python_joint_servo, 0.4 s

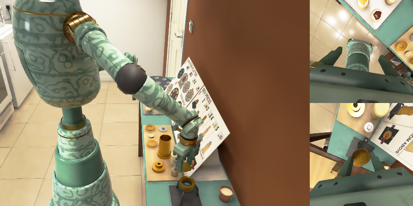R joints 22 80 -62 77 105 -56 -96, 278 -597 141, 0 0 -100, 97 25 0, 51. L joints 12 -5 -34 92 50 -131 83, 346 35 142, 0 0 -100, 0 -100 0, 110. Torso joints 528. Base. Camera -252 -1186 881, 46 73 -51, 86 -51 4
right.servo_j([0.383, 1.404, -1.083, 1.343, 1.829, -0.982, -1.674])
right.gripper.move(0.051)
left.servo_j([0.214, -0.085, -0.596, 1.606, 0.869, -2.283, 1.440])
left.gripper.move(0.110)
torso.move(0.528)
base.move(0.000, 0.000, 0.000)

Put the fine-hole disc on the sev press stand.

right.servo_j([0.363, 1.357, -1.060, 1.149, 1.931, -0.981, -1.901])
right.gripper.move(0.041)
